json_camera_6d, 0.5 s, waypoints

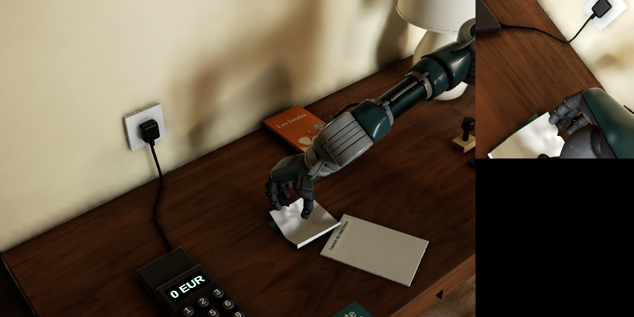R 105 95 1184, 11 76 64, -82 -29 49, 42, tips 16 18 125, 21 75 125, 4 75 125, -12 76 122, -28 78 109. Camera 1758, -6 -78 -62
{"arm": {"position": [0.105, 0.095, 1.184], "rotation": [-0.560, 0.576, -0.596, -0.822, -0.292, 0.489], "gripper": 0.042, "thumb": [0.016, 0.018, 0.125], "index": [0.021, 0.075, 0.125], "middle": [0.004, 0.075, 0.125], "ring": [-0.012, 0.076, 0.122], "little": [-0.028, 0.078, 0.109]}}

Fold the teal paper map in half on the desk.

{"arm": {"position": [0.121, 0.098, 1.185], "rotation": [-0.812, 0.431, -0.394, -0.576, -0.480, 0.662], "gripper": 0.042, "thumb": [0.015, 0.018, 0.125], "index": [0.021, 0.074, 0.125], "middle": [0.004, 0.074, 0.125], "ring": [-0.013, 0.076, 0.122], "little": [-0.028, 0.079, 0.109]}}
